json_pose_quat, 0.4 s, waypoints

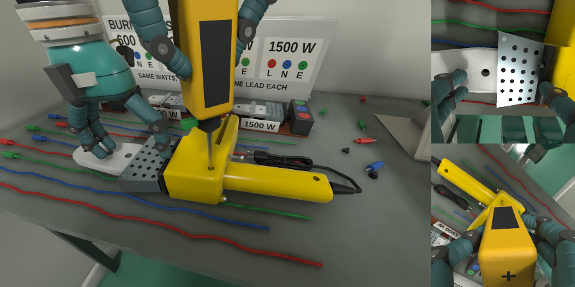R 343 64 214, 0 3 -100, -68 73 2, 35, tips 0 -24 143, 12 28 146, -12 27 146. L 349 194 71, 2 -7 -100, 6 -100 8, 90, tips 0 55 146, 12 -53 147, -12 -53 147. Base. Head 14 40. Camera 189 20 245, 75 18 -64, 23 -97 0
{"right": {"position": [0.343, 0.064, 0.214], "rotation": [0.005, -0.368, 0.930, 0.013], "gripper": 0.035, "thumb": [0.000, -0.024, 0.143], "index": [0.012, 0.028, 0.146], "middle": [-0.012, 0.027, 0.146]}, "left": {"position": [0.349, 0.194, 0.071], "rotation": [0.037, 0.999, 0.028, 0.007], "gripper": 0.090, "thumb": [0.000, 0.055, 0.146], "index": [0.012, -0.053, 0.147], "middle": [-0.012, -0.053, 0.147]}, "base": [0.000, 0.000, 0.000], "head": [0.237, 0.697]}

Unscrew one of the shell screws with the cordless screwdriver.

{"right": {"position": [0.344, 0.062, 0.201], "rotation": [0.001, -0.369, 0.930, 0.009], "gripper": 0.020, "thumb": [0.000, 0.015, 0.122], "index": [0.012, -0.007, 0.132], "middle": [-0.012, -0.008, 0.132]}, "left": {"position": [0.345, 0.196, 0.055], "rotation": [0.002, 1.000, 0.026, -0.004], "gripper": 0.086, "thumb": [0.000, 0.050, 0.148]}}
